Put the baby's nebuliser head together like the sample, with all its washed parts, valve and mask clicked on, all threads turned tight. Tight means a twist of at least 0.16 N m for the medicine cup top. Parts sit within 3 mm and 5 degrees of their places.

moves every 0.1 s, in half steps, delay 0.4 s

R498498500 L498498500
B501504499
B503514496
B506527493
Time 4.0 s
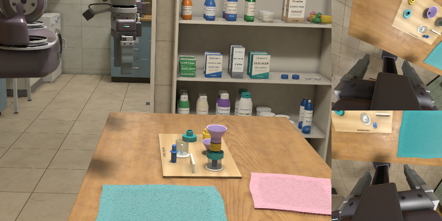C515 R473556557500600500527500404094e439439545 L472548638500600500527500404094e424441631

B510539489
B512549487
B514555485
B515559484
B515559484
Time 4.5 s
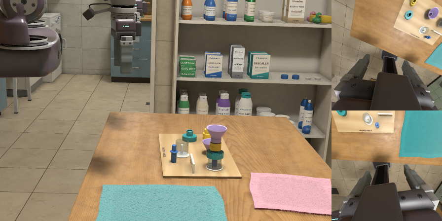C515 R472556565500600501525501403094e438439555 L473548646500600501525501403094e425441642

B513556485
B512548486
B510540489
B507528492
B503515496
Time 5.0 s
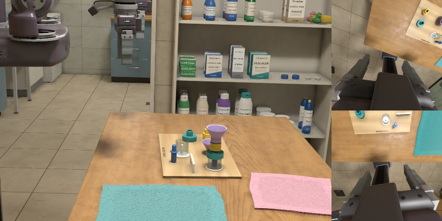C515 R471556594500600500519500402094e436439584 L477548675500600500519500402094e428441671

hold
hold
hold
hold
hold
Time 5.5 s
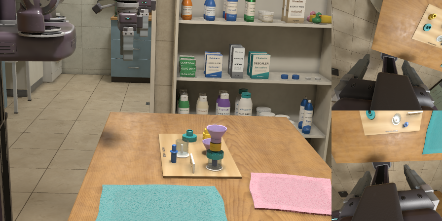C515 R471556606500600500516500401094e436439596 L479548687500600500517500401094e430441683

hold
hold
L496498497
hold
hold
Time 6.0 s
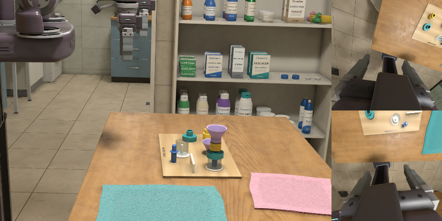C515 R471556605500600500517500401094e436439596 L479548685500600500517500401094e430441683

R509514491500496500460
R525530483500490500460
R538546471500484500463
R550560463500480500500
R557568458500478500500
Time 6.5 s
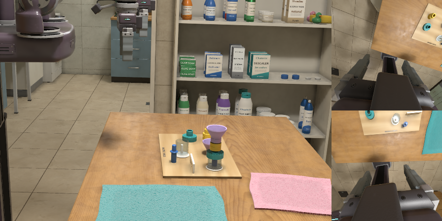C515 R472557604500600500518500402073e438440596 L478548685500600500517500401094e430441683

R559570456500478498500
R557570456498478498500
R555570455498478498500
R557572456498478498500
R557572456498478498500
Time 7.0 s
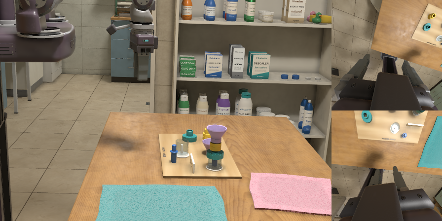C515 R486574594499600501535501406036e459453592 L479548685500600500517500401094e430441683

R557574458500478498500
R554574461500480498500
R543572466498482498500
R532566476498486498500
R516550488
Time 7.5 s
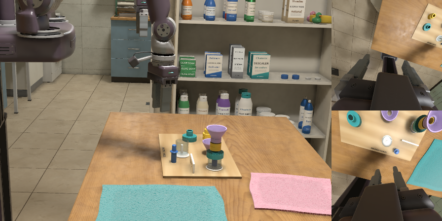C515 R502594582499600501553501415036e476472584 L478548685500600500517500401094e430441683

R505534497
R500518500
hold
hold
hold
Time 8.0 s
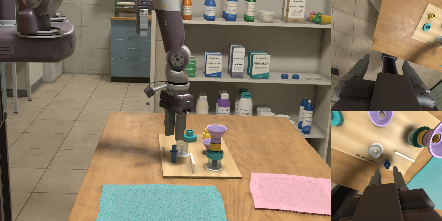C515 R510610577499600500561501421036e483488580 L479548685500600500517500401094e430441683

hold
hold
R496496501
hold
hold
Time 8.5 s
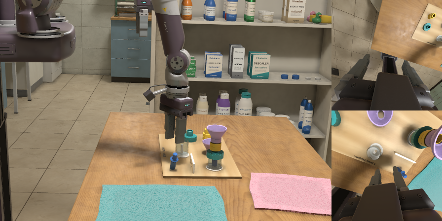C515 R510611577500600500561500421036e483489580 L478548685500600500517500401094e430441683

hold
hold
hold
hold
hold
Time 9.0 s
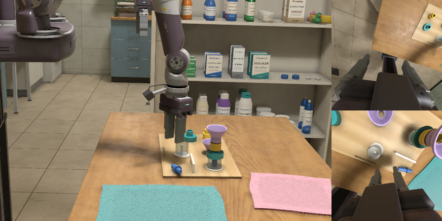C515 R509610577500600500561500421036e483489580 L478548685500600500517500401094e430441683

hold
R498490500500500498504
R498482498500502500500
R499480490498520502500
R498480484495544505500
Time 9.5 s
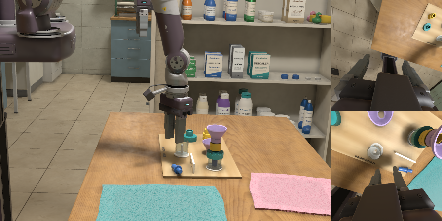C515 R509610577500600500561500421036e483489580 L478548685500600500517500401094e430441683

R500482474495568509500
R503486466496586514500
R504492458498594514500
R505496452500594514500
R505498450502594514500
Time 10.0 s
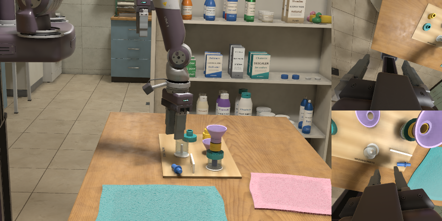C515 R510606573496600498535500406040e482486578 L478548685500600500517500401094e430441683

R507498451504592513500
R507498452506586511500
R507500454508576511500
R508502461509558509500
R505506468511544508500
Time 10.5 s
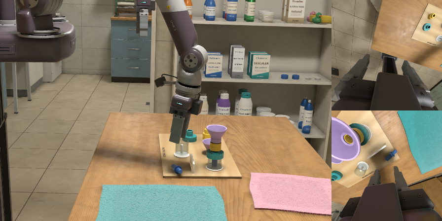C515 R512605560484598510449500414040e482492567 L478548685500600500517500401094e430441683

R503512478511536506500
R504518484511532506500
R501522490510528503500
R501524494508520501500
R498526498504510501500
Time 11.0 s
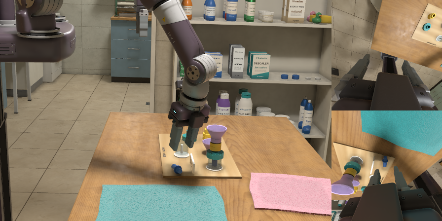C515 R514607550485595528412500453040e480501555 L478548685500600500517500401094e430441683

R498524500500504500500
R498518502
R498512502
hold
hold
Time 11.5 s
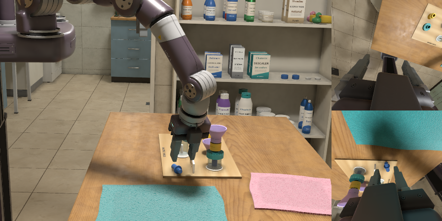C515 R515614548488593536405500467040e480511551 L478548685500600500517500401094e430441683

R498498502
hold
R498500502
R497514506
R496530512
R494538513
R494534511
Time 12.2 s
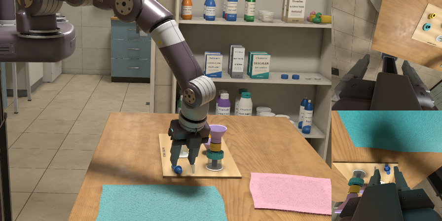C515 R515616548488593536405500467040e480512551 L478548685500600500517500401094e430441683

R494528511
R495522509500498500469
R495512507
hold
hold
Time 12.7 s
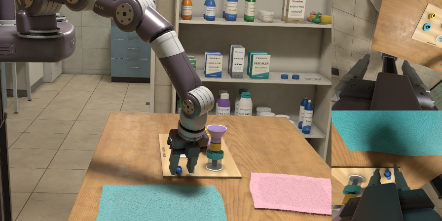C515 R514625551488593536405500467040e480520552 L479548685500600500517500401094e430441683

R498498502
R498490502500500500497
R498480502498500500497
R498468502498500498497
R498458502498500498497
R498450500492494497497
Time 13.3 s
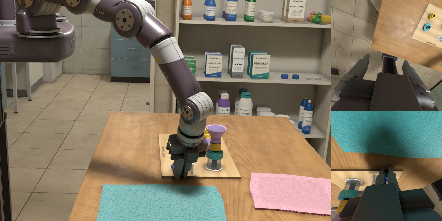C515 R514627552487593536406500467012e480521552 L478548685500600500517500401094e430441683

R499446496483486493497
R498448498473470488497
R498454500466452483497
R497460504465438477497
R498468512468430473497
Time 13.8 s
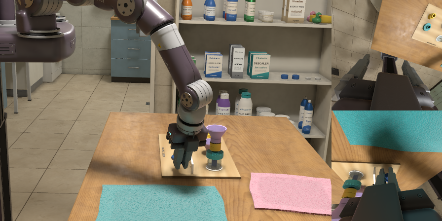C515 R514617551489595531407501464012e481507554 L478548685500600500517500401094e430441683

R497478522472426470497
R497484532477426466497
R496488544483428463497
R494492554488428460497e467492521 Le502500498
R493494560494428457497e469506508
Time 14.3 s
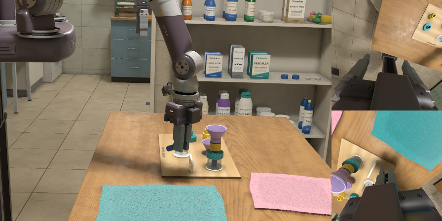C515 R514607552503600498438500422012e479487566 L478548685500600500517500401094e430441683

R491496563500426458497
R492500557506430458497
R495506550512436459497
R494512540516450460497
R498516530520464460497
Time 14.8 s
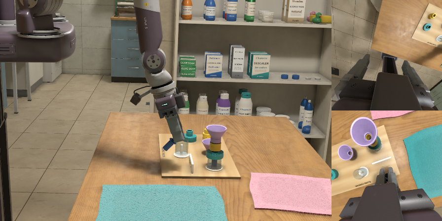C515 R513605566541591501503500400012e472485569 L478548685500600500517500401094e430441683

R499522520522472461497
R500526514522474463497
R499526508520480471497
R498522502515486478497
R498518498508492489505
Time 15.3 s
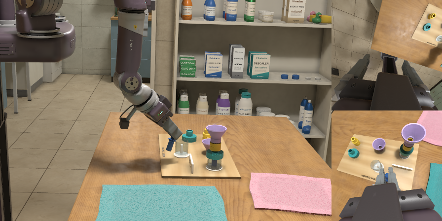C515 R512608577563568536550500413012e470502556 L478548685500600500517500401094e430441683

R498514500
R498512500
R498510500
hold
R498504500
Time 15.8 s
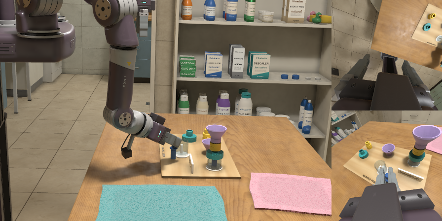C515 R512613579568549554562500422012e468516549 L478548685500600500517500401094e430441683

hold
hold
R498504500500500500528
hold
hold
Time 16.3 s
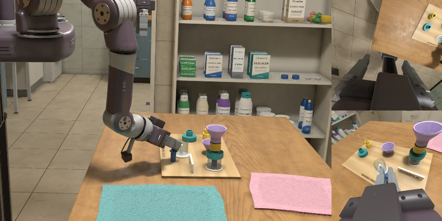C515 R512615579569548554562500422012e468519549 L478548685500600500517500401094e430441683

hold
R492490497
R483478491
R478466487
R476460482
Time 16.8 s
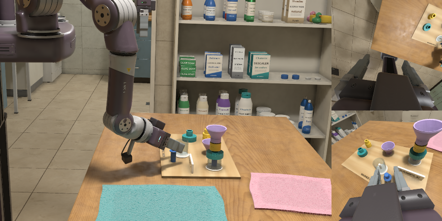C515 R512616579568548555562500422040e468519549 L479548685500600500517500401094e430441683

R480452487
R487440492500500500500
R494440499
R498450502
R498468502
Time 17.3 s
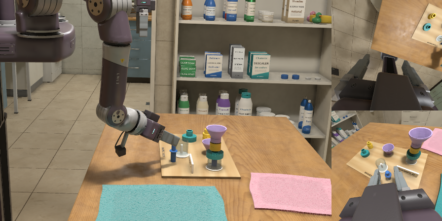C515 R507607575569549554562500421040e464510545 L478548685500600500517500401094e430441683

R498486502
hold
hold
R498482502
R498462502
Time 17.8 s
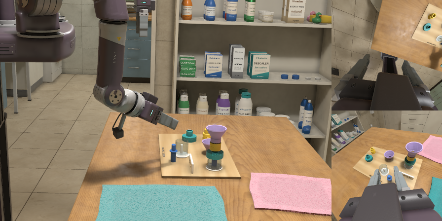C515 R506597575569549554562500421040e463500545 L478548685500600500517500401094e430441683

R498444502
R498438502
R500448502
R500464502
R500480502
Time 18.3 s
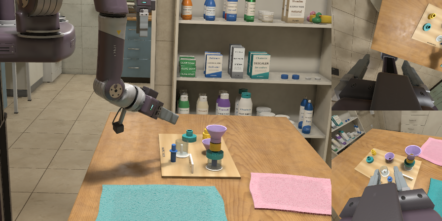C515 R506590574569549554562500421040e461493546 L478548685500600500517500401094e430441683

hold
hold
hold
R496498499
R499502496496502501500
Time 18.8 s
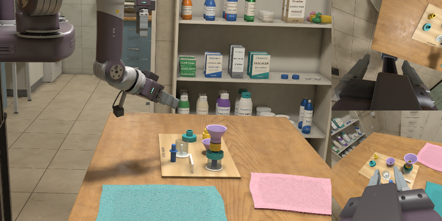C515 R506582575569549554562500421040e460485548 L479548685500600500517500401094e430441683

R507512483487506506500
R513526466474510514500
R516536448463514521500
R512538433455518530500e516470529 Le500500502
R501534425450522537500e517464537
R488524426449524543500e518460545 Le500500502
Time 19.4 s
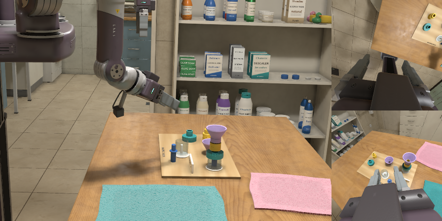C515 R507584572568555549560497420040e460484549 L478548685500600500517500401094e430441683

R478510440452520550500e519458553
R474494470460512553500e522460560 Le502500500
R475482506471502550500e521464566
R476476543485496546500e519472561 Le502502500
R478472568500492542500e514478555
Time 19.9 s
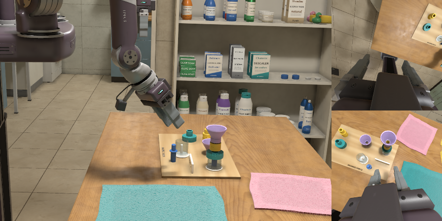C515 R509593553550586508549479415040e465475559 L478548685500600500517500401094e430441683

R481474576507490533500
R483476574512490526500
R486482555512494518500
R492490529
R496496512504498503500
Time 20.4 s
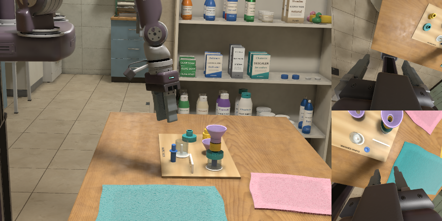C515 R503588561510599493558489419040e469467574 L479548685500600500517500401094e430441683

hold
hold
R507514507500498500496
R516534514500494500500
R527554522500492500500
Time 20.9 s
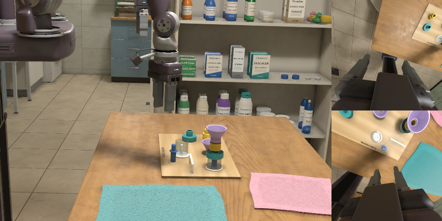C515 R501585571500600500562500421040e469466577 L478548685500600500517500401094e430441683

R534568527500490498500
R531576525500490498500
R521576519500494498500
R508562511
R501540504500498498500
